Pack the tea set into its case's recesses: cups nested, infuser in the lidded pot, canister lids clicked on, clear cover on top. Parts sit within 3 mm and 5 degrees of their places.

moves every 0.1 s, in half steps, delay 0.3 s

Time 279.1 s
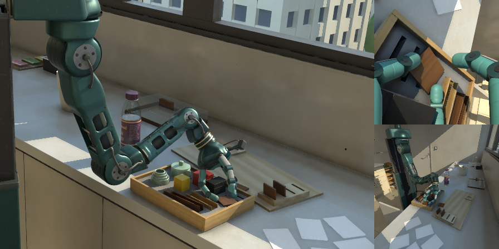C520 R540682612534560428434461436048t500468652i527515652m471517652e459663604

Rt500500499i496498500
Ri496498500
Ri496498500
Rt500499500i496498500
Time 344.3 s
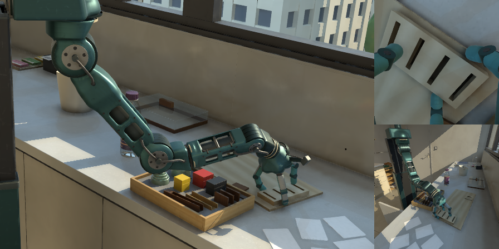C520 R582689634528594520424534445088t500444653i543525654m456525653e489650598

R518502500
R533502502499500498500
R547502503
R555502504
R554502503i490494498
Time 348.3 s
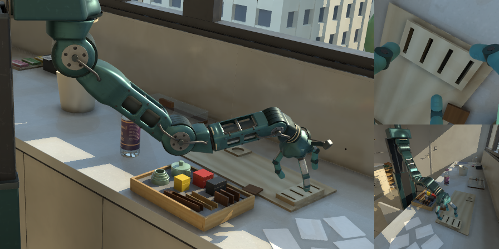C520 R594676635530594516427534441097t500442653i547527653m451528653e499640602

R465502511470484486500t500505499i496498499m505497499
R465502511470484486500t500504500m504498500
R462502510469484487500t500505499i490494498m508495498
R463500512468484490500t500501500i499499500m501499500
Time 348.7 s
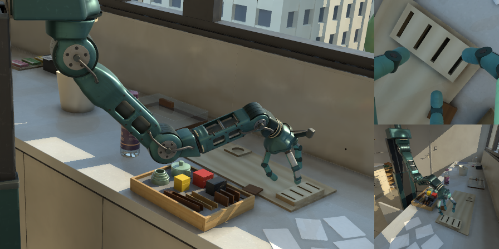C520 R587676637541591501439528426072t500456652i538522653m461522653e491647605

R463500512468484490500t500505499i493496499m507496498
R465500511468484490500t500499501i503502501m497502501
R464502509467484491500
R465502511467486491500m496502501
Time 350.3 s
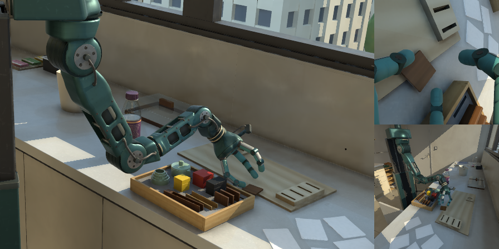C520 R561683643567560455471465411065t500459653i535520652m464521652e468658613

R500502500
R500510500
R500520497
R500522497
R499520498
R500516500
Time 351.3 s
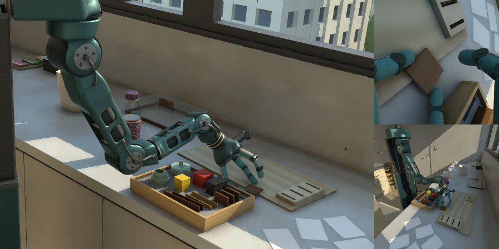C520 R561688643566560455471465411065t500459653i535520652m464521652e468658612

hold
Rt500502500i498499500m502499500
Rt500504500i496498500m504498500
hold
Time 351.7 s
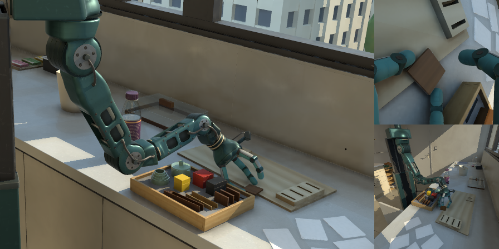C520 R562688643567560456471466411065t500460652i535520652m464521652e467658612

Rt500504500i496498500m504498500
Rt500504500i496498500m504498500
Rt500504500i496498500m504498500
Rt500504500i496498500m499500500
Rt500504500i496498500
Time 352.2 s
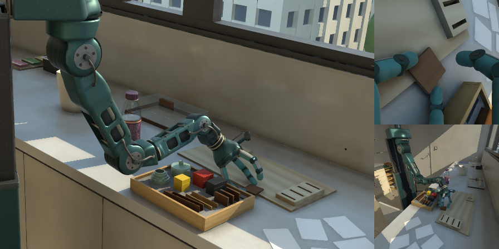C520 R562689643567560456471466411056t500465652i531518652m468519652e467658612

Rt500505500i496498500
Rt500505500i496498500
Rt500505500i496498500
Rt500506500i496498500
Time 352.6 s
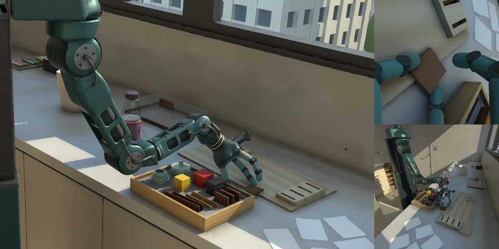C520 R562689643567560455471465411052t500468652i527515652m467519653e467658612

Ri496498500
Rt500506499i496498500m501499499
R500502500t500503500i496498500
Rt500501500i496498500
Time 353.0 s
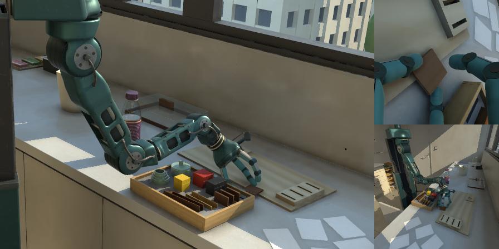C520 R562689643567560455471465411046t500473653i522513652m465520653e468658612

Ri496498500m501500500
Ri496498500
Ri496498500
Ri496498500
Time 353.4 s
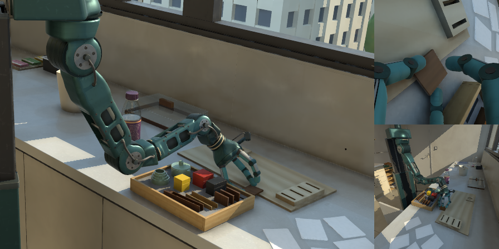C520 R562689643567560455471465411041t500475653i518510652m465520652e467658612

Ri496498500
Ri496498500
Ri496497500
Ri496497500
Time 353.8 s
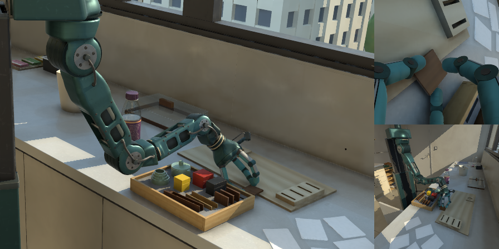C520 R562689643567560455471465411039t500475653i514508652m464521653e467658612

Ri495497500
Ri495497500
Ri495497500
Rt500504499i497498498m504498499
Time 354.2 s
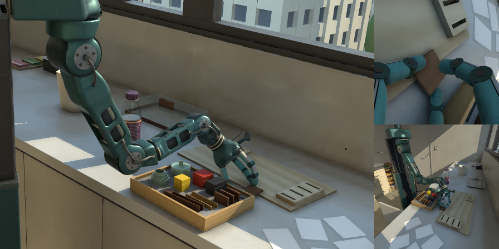C520 R562689643567560455471465411035t500475653i509505653m464521653e467658612

Rt500508497i493496495m509495498
Rt500512495i490494491m515492496
Rt500512495i491495493m515491496
hold
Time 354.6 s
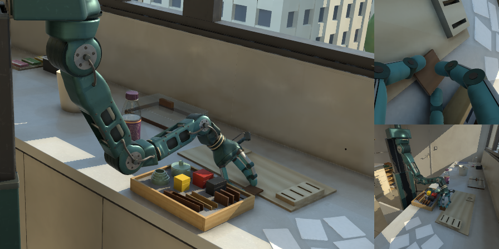C520 R562689643567560455471465411031t500475653i504502652m465520652e467658612

Ri498499499m515491496
hold
hold
R501500502
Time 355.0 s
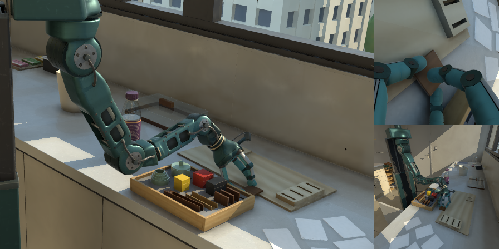C520 R561689643567560455471465411030t500476652i495497645m465520652e467658612

R503500503
R505500506t500510496i501501501m513493496
R509500508t500507498i505503504m508495498
R510500510t500506498i506504505m507496499
R510500510
R509500511
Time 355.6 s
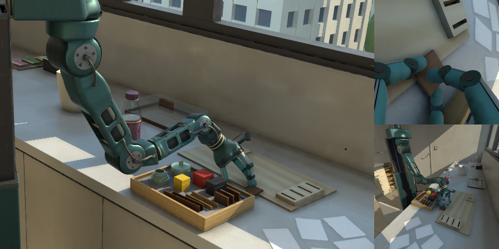C520 R562689644566560455471465411030t500476652i495497645m465520652e468658613

R508500509
hold
hold
hold
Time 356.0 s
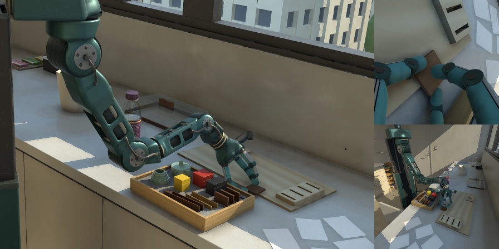C520 R564689646566560455471465411027t500476653i501501649m465520652e470656614

Rt500496499i504502501m500500501
Rm500500501
Ri504502501m500500499
Rt500496499i505503502
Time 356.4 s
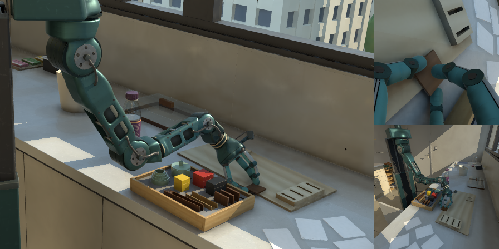C520 R564689646566560455471465411028t500475653i502501650m465520653e470656615

Rt500495499i505503502m500500499
Rt500495499i505503501
Rt500492500i504502501
Rt500490502
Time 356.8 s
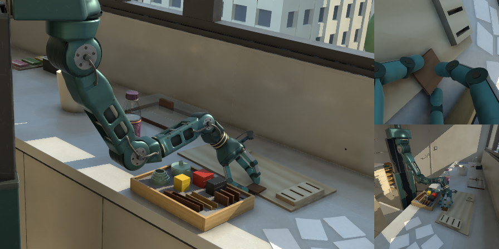C520 R564689646567560455471465411036t500471651i507504651m465520652e470656615

Rt500494502
Rt500498502
Rt500499502
Rt500500502
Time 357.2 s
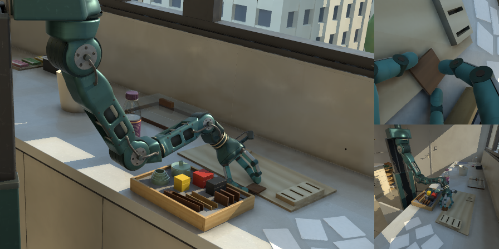C520 R564688646567560455471465411044t500463652i510506652m464521652e470656615

Rt500500501
R502504499
R502506499
Rt500498499
R500506497t500496498
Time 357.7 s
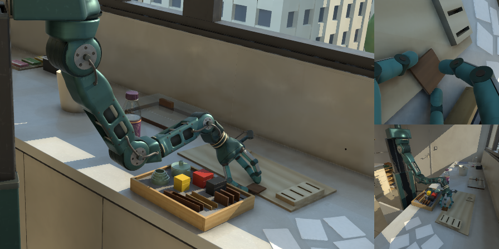C520 R564688646567560456471466411043t500464653i511506652m464521652e470656615

Rt500495498
Rt500495499
Rt500493501m508495501
Rt500499502m507496501
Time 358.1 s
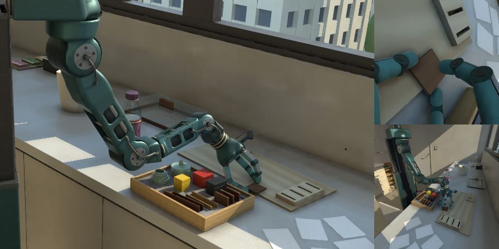C520 R564689646567560456471466411043t500464651i511506652m464521652e470656615

Rt500500504m507496501
Rt500504504m508495500
Rt500504503m508495499
Rm509495499
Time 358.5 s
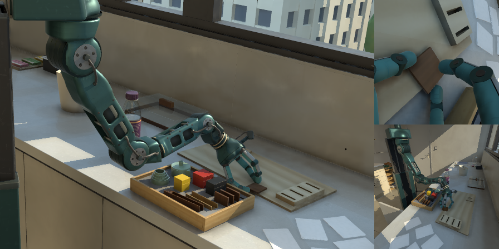C520 R564688646567560456471466411040t500463652i511506652m470518653e470656614

Rt500502499m509495498
Rt500500497
R503508497t500496496
Rt500494496
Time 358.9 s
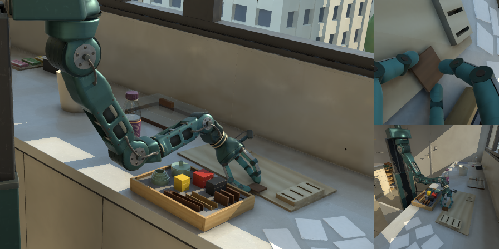C520 R564688646567560456471466410038t500464655i511506652m471517654e470656614

Rt500495496
Rt500498498
Rt500503502
Rm509495498
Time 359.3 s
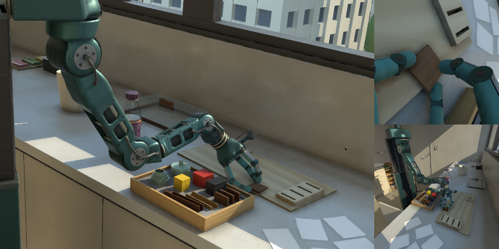C520 R564689646567560456471466411038t500460650i511506652m474515654e470656614

Rt500505504m510494498
Rt500506504
hold
Rt500509502
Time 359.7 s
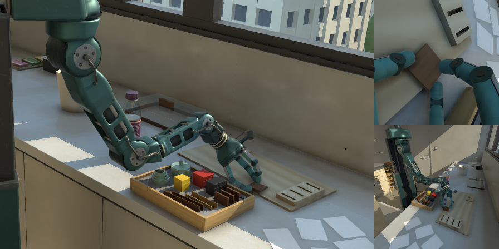C520 R564688646567560456471466410037t500461652i511506652m475514654e470656614

Rt500513499
Rt500515495
hold
hold
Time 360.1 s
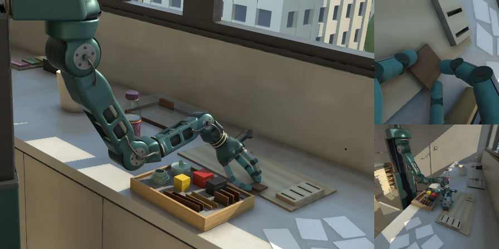C520 R564688647567560456471466410036t500463656i511506652m475515655e470656614

Rt500497497
Rt500495496
Rt500494496
hold
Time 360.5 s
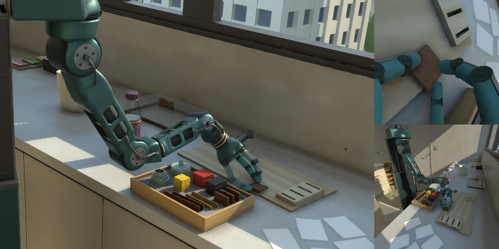C520 R565688646567560456471466410034t500466653i511506652m474515655e470656615

Rt500500501
Rt500503502
hold
R499508498
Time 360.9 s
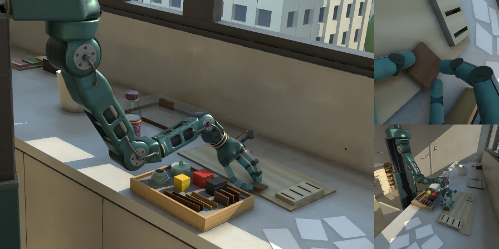C520 R565688646567560456471466411034t500460649i511506652m479512654e470656614

R499506498
R500504497
R502500499
R500496500
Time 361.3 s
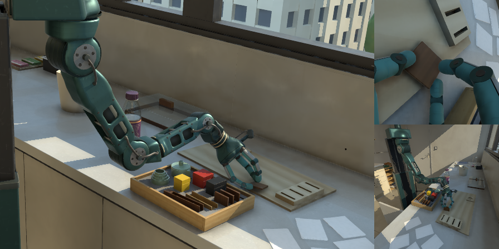C520 R564688646567560456471466410034t500461651i511506652m479512654e470656614

R500492500
R500486500t500503500
R502482499
R500480500t500504500m505497498
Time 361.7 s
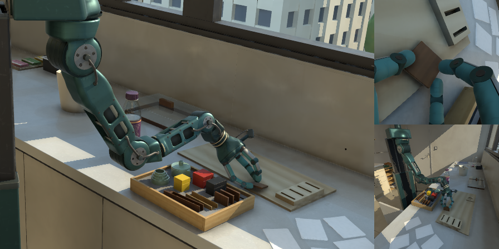C520 R564687646567560456471466411033t500460652i511506652m481511653e470656615

R500482500t500504500m504497499
R500490500
R500496500
hold
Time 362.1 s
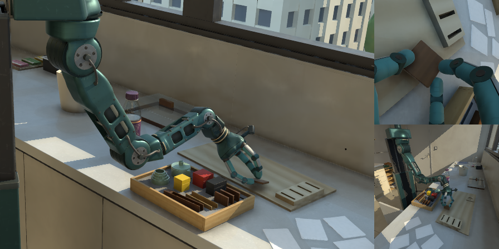C520 R564683646566560455471465411033t500459653i511506652m482510653e471656615

hold
R500498500515502506500
R498494501529504513500
R498492501537506517500
R498494501537508517500
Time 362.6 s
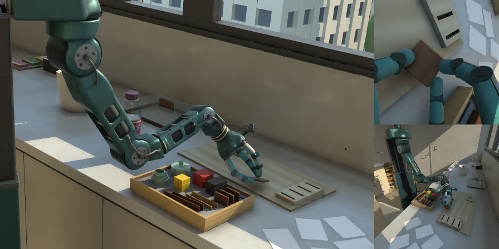C520 R564683646566561456471466410033t500459653i511506652m483510653e471656615

R498494501535510518500
R498494501534510519500
R500496503534510519500
R500496500534510519500
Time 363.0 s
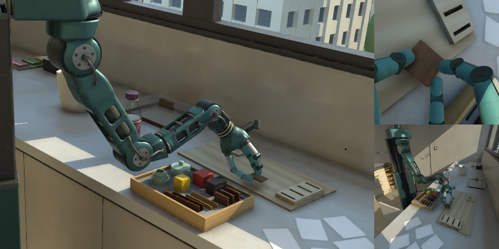C520 R564682647556577471470486406033t500459653i511506652m483510653e474655612

R500494500534510519500
R498496501532510520500
R498498501531510522500
R498498501531512522500
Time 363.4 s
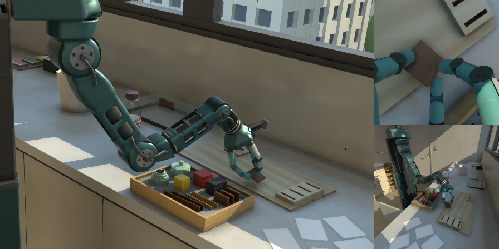C520 R563681648543589488463505407033t500459653i511506652m483510653e478654609

R500498500531512522500
R498500501532512523500
R498500501530512524500
R500500500527512524500
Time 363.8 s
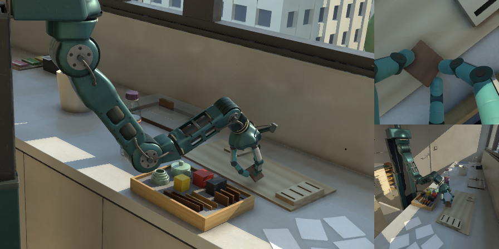C520 R562681649529596506454519413033t500459653i511506652m483510653e482653606

R500502500527512524500
R500504503529510526500
R500506503527510527500
R500508500526512528500
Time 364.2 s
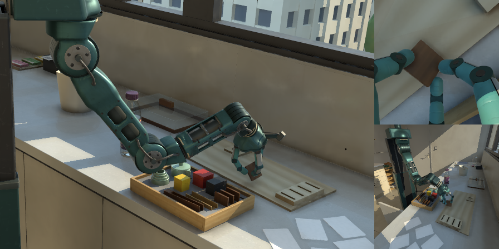C520 R562681649515596522444527422033t500459653i511506652m483510653e484652603

R498510501526512528500
R498508501526510528500
R498510501526510528500
R498512501521508526500
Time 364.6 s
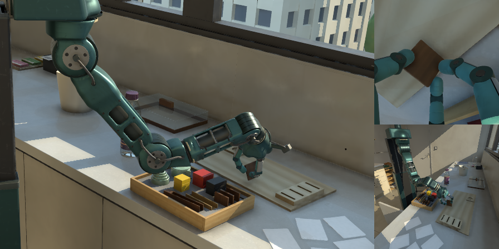C520 R561682650497590543431529434033t500459653i511506652m483510653e488650599

R500508500514506517500
hold
hold
hold
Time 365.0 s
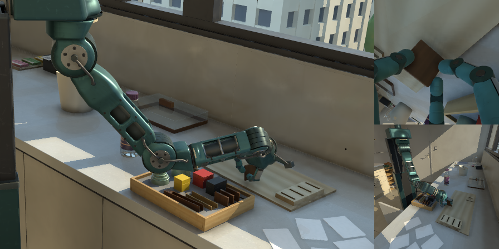C520 R560684651483580558422525443033t500459653i511506652m483510653e491648597

hold
R500506500
R500510503
R500512503
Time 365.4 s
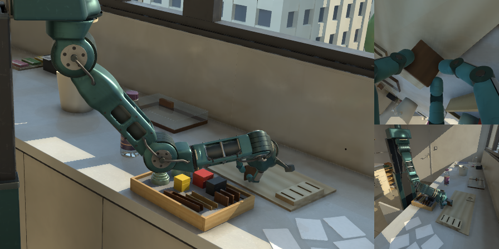C520 R560684651483579559421525444033t500459653i511506652m483510653e491648596

R500510500
R500506500
hold
R500502500
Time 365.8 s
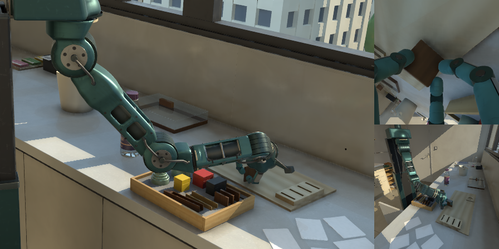C520 R560686652483579559421525444033t500459653i511506652m483510653e491648597

hold
R500502500
hold
hold
Rt500489500m493504500
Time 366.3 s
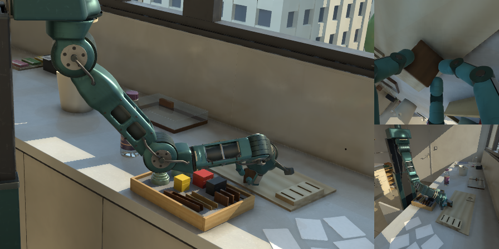C520 R560687652483579559421525444033t500459653i511506652m483510653e491648597

Rt500482500m494503499
Rt500481500
Rt500490499m493504500
Rt500502499m493504500
Rt500506499m495503500
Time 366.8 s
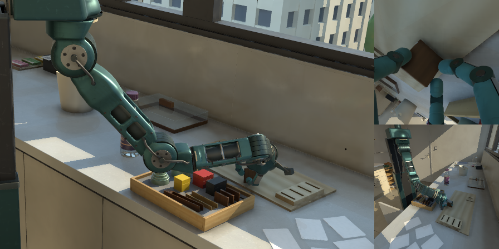C520 R560687651483579559421525444041t500451653i511506652m479512653e491648597

Rt500506500
hold
Rt500502500
hold
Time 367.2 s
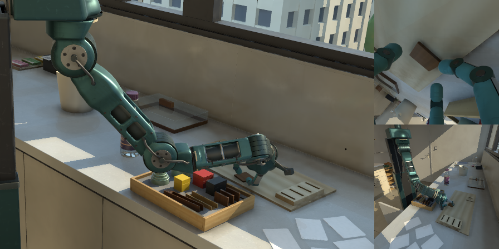C520 R560687651483579559421525444050t500445652i511506652m472516652e491648597

hold
R498484501501494489500t500512500i524514500m493504500
R498470504502486477500
R497472505502480470500
R495482507500480469500
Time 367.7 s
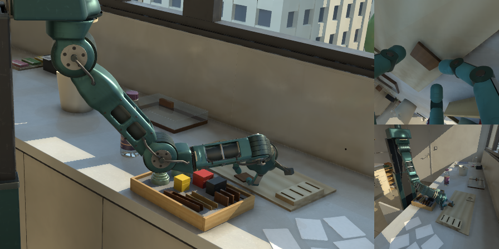C520 R560686652484579559423527443050t500450652i514508653m471517652e491648597

R495490507499480467500
R496492508501478466500
R498494507501478466500
R497498505499478467500
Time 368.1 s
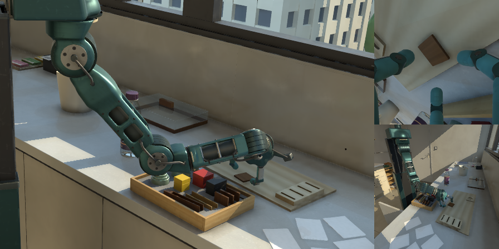C520 R560681653495582557439543433064t500459652i534520652m465520652e488650596

R497498505498478468500
R498498507496478467500
R496498508495478468500
R495498507495478468500
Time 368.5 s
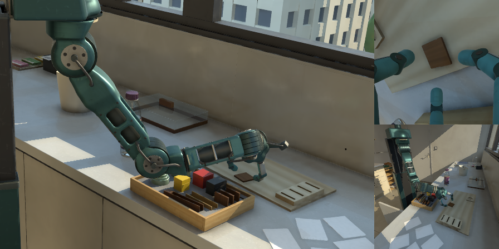C520 R560680654506582557463554425064t500459652i535520652m465520652e486652596

R497498505495480468500
R497498505493480467500
R498498507492478468500
R498498507492478468500
